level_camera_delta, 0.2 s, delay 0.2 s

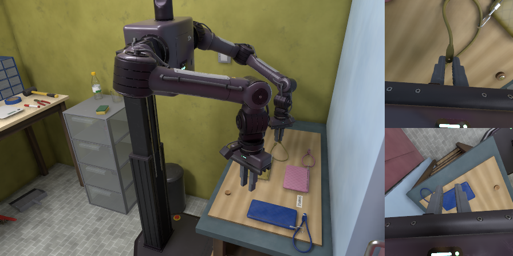R 140 523 625, 0 100 0, -63 0 78, 20. L 407 714 1198, 1 100 1, -98 1 -19, 12. Base. Camera 1650, -2 47 88, 100 4 0

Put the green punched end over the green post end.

R500500500 L504510527499522500488 B500500500
